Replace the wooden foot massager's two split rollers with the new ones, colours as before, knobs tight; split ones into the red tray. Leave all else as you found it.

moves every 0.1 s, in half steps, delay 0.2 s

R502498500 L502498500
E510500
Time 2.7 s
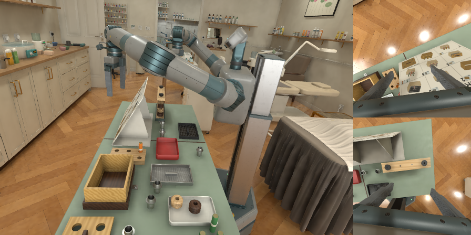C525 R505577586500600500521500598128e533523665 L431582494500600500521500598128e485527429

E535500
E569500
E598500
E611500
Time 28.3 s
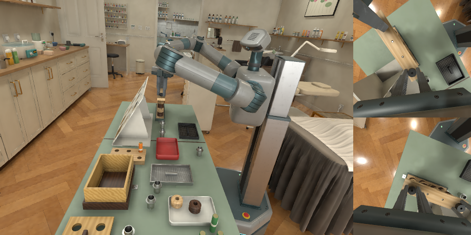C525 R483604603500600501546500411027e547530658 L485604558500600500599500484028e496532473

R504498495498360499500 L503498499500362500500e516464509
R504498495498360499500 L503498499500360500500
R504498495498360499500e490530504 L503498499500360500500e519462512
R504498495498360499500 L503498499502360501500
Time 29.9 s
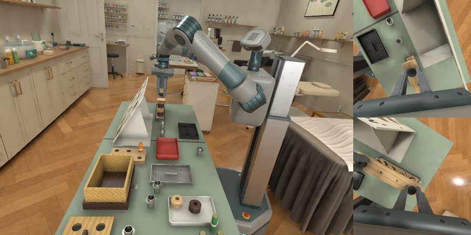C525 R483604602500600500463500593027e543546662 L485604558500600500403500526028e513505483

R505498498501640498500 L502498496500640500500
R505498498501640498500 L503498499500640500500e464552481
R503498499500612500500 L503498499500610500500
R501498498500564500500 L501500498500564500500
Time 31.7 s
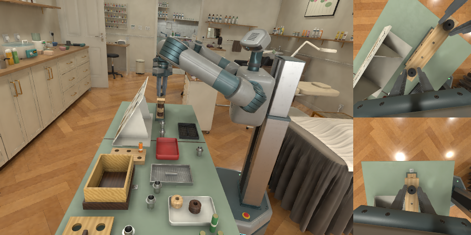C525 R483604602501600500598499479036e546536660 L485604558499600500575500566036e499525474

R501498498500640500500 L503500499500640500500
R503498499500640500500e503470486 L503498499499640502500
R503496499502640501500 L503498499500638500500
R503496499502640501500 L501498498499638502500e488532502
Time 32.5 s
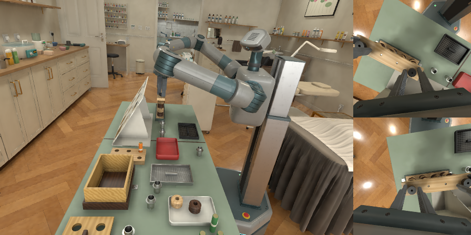C525 R483604602501600500456500410036e549524655 L485604558500600500545500411036e494539473

R501498498502640501500 L503498499500640500500
R503498499502640501500 L503498499499640502500e493526501
R503498499500618500500 L501500498499618502500
R503496499500534500500 L503498499500534500500
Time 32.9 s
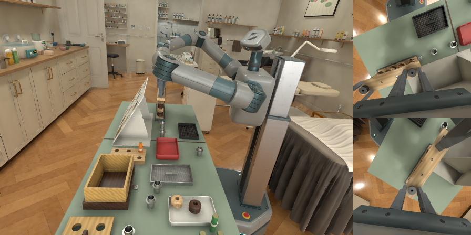C525 R483604602500600500403500475036e550517651 L485604558500600500462500407036e492544473

R503496499500446500486 L503500499500446500487e502492501
R500498500500384500500 L502498501502384501500
R502500501500364500500e488540519 L501498498502364501500e507472499
R503500499500360500500 L503498499500360500500
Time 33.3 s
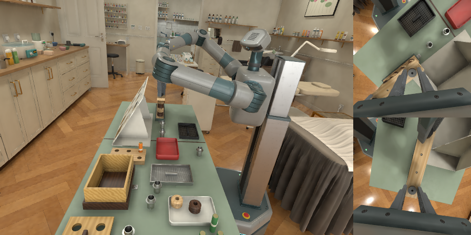C525 R483603602500600500406500467028e550518652 L485604558500600500470500405028e492543473

R503500499500360500500 L503498499500360500500
R501500498498360499493 L503498499500360500493e508474501
R501500498498360499500 L503496499502362501504
R501500498498360499500e488536513 L503496499500362500500e512468503
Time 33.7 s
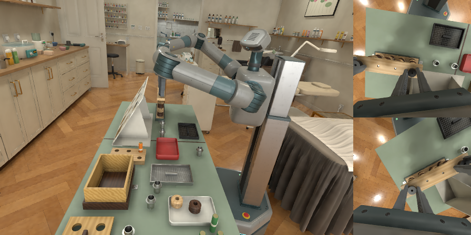C525 R483603602500600500454501411028e549523655 L485604558500600500543500410027e493540473

R501500498497360501500 L503496499500360500500
R501500498497360501500 L503496499502360501500e514464503
R502500496498360499500 L503498499502360501500
R502500496498360499500 L503498499502360501500e515464506
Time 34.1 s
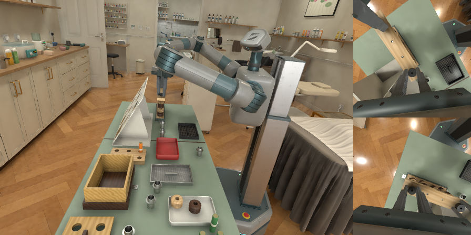C525 R483603603500600500536500407028e548529657 L485604558500600500596500473027e495534473

R502500496498360499500 L503496499500360500500
R502500496498360499500e490530504 L503496499500360500500e516464509
R502500496498360499500 L503496499502362501500
R504500495498360499500 L501496498502362501500e519460512
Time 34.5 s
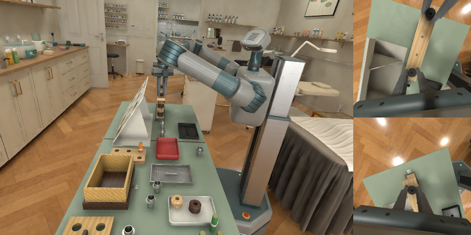C525 R483603603500600501594500466028e546534659 L485604558500600500583500555027e498528474

R504500495498360499500 L501496498500360500500
R504500495498360499500 L501498498500360500500e524458516
R504500495501360498500e489528500 L501496498502360501500
R503500497501360498500 L501496498502360501500
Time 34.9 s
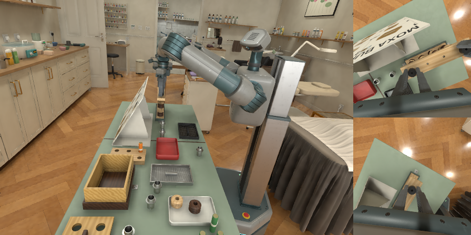C525 R483603603500600500587500549028e545539661 L485604558500600500513500599027e502520475

R503500497501360498500e490522498 L501496498500360500500e530458523
R505500498501360498500 L500496500500360500500
R505500498501360498500 L500496500500360500500e535454531
R505500498501370498500 L500496500500372500500
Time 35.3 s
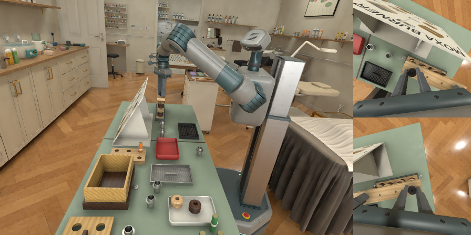C525 R483603602500600500510500600028e544544661 L485604558500600500426500567027e508510479

R505500498501446498500 L500498500499446502500
R505500498501538498510e498492495 L503498499499538502510
R504500500501606498508 L503498499500608500509
R503500499501634498500 L501498498500634500500e460552475
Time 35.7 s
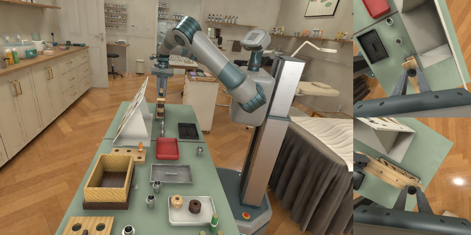C525 R483603602500600500469500595030e543546661 L485604558500600500405500532037e511506482

R501498498500640500500 L499498497500640500500
R502496496500640500500 L501498498500640500500e468550483
R503496497500610500500 L503498497500610500500
R503498499500564500500 L503498499500564500500
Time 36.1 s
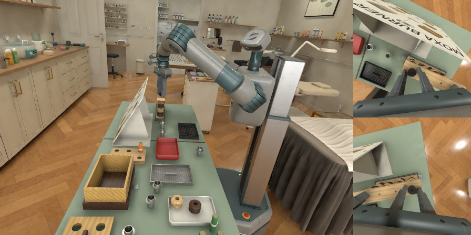C525 R483604603500600500540500592036e544543661 L485603558500600500451500587036e506512478

hold
hold
hold
R503498499500508500500 L503500497500506500500
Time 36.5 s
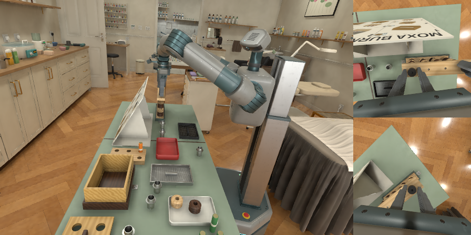C525 R483603603500600500572500569036e545541661 L485603558500600500488500599036e504517476

R503498497500546500500e500490496 L502500496500546500500
R503498499500592500500 L501498498500592500500
R501496498500624500500 L501498498500626500500e477542493
R501498498500636500500 L503498499499636502500
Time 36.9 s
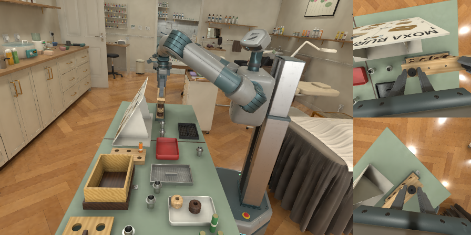C525 R483603602500600500586500550036e545540661 L485603558500600500512500599036e502520475

R501498498500640500500e502474490 L503498499499638502500
R503498497502640501500 L503500499500640500500
R503498499502640501500 L501500498500640500500e481542499
R503498499500640500500 L501500498500640500500
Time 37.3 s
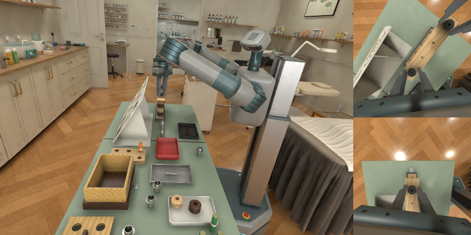C525 R483604603501600500598499479036e546537660 L485603558500600500575500566036e499525474

R501498498500640500500e505474489 L503498499499638502500
R503496499500640500500 L503498499499638502500
R503496499500638500500 L503498499500640500500e487536501
R503498499502638501500 L501498498500640500500
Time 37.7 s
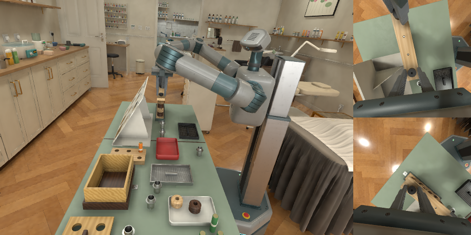C525 R483604602501600500548499412036e547532659 L485603558500600500599500486036e496532473

R501498498502638501500e503468482 L501498498500640500500e488532502
R501498498502640501500 L501500498499640502500
R501496498500640500500 L503498499500640500500e491530501
R503498499500640500500e505466476 L503498499500638500500
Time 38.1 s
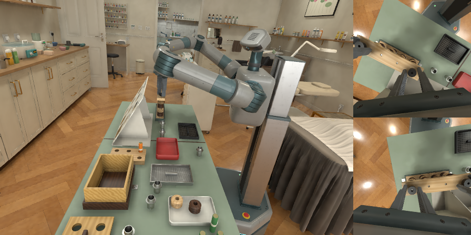C525 R483604602500600500466500406036e548526656 L485603558500600500554500416036e494538473

R503498499500640500500 L503498499500638500500
R503498499502640501500 L503498499500640500500e492530503
R503498499502640501500 L501500498502640501500
R503496499500638500500 L501498498500640500500e494522504
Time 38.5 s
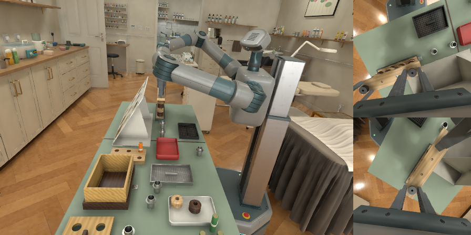C525 R483604602500600500407500464036e550519653 L485603558500600500473500404036e493543473

R503496499500622500500 L503500499500624500500e497514503
R501498498500544500500 L503498499499544502500e505480498
R501498498500454500487 L503498499500454500486e509466499
R503498499500390500500 L501496498500388500500
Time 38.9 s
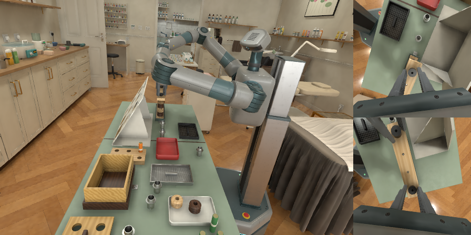C525 R483603602500600500409500542036e552511648 L485604558500600500412500453036e492546474

R502498501500366500500 L501498498500366500500e509470499
R502498501500360500500 L501498498500360500500
R502498501500360500492e489540521 L503498499500360500493e508470501
R502498501500360500500 L503498499500360500500
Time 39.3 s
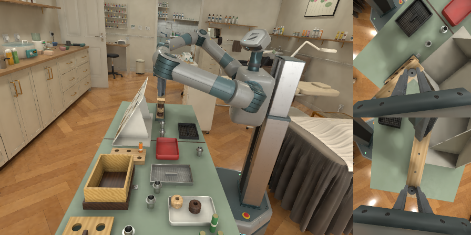C525 R483603602501600500402501481028e550516651 L485603558500600500456500410028e493541473

R502498501498360499500 L503498499500360500500e511468505
R503498499498360499500 L503498499500360500500
R501498498498362499500 L503498499500360500504e513466505
R501498498497362501500 L503498499500362500500
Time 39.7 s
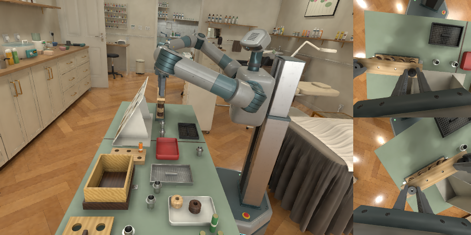C525 R483603602501600500460501409028e549525656 L485603558500600500549500413028e496534473

R501498498497360501500e489532511 L503498499500362500500e514464508
R501498498498360499500 L503498499500360500500
R502498496498360499500 L503498499500360500500e518462509
R502498496498360499500 L503498499500360500500
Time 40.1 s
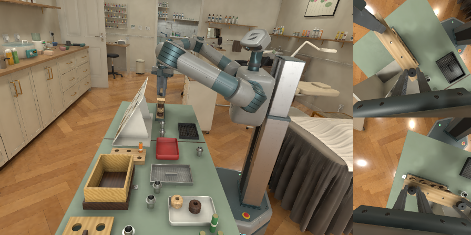C525 R483603603500600501532500405028e548529658 L485603558500600500595500469028e498529474

R502498496498360499500 L503498499500360500500e521462513
R504498495498360499500 L503498499500360500500
R504498495498360499500e490528504 L503498499500360500500e524458516
R504498495499360497500 L503498499500362500500
